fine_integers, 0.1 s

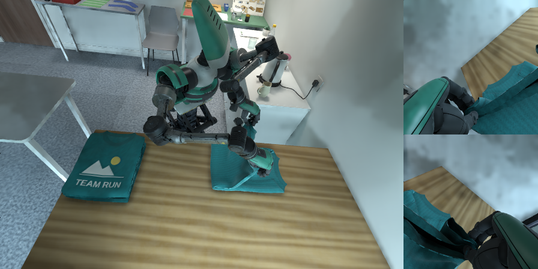R 640 -201 225, 7 8 -99, 66 75 10, 0, tips 17 46 121, 21 60 126, 3 57 125, -12 52 122, -27 54 110. L 472 -45 228, 10 9 -99, -73 -67 -14, 0, tips 17 -46 121, 21 -60 126, 4 -58 125, -13 -53 122, -27 -55 110. Base. Camera 728 -649 829, -43 48 -76, 66 75 10
64012,-20142,22541,10957,29052,1548,0,1744,4568,12081,2110,6038,12581,337,5741,12519,-1233,5185,12154,-2739,5375,10954,47184,-4461,22790,-27589,12136,-885,0,1681,-4559,12096,2130,-6015,12579,387,-5804,12500,-1290,-5299,12165,-2720,-5485,10953,0,0,0

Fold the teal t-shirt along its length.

63840,-20262,22649,10953,29034,1590,0,1874,6552,11079,2000,4132,11775,419,4868,12105,-1234,5179,12156,-2722,5460,10954,46990,-4598,22892,-27561,12122,-906,0,1885,-6553,11087,2003,-4185,11855,442,-4936,12101,-1290,-5292,12166,-2708,-5483,10954,120,107,2
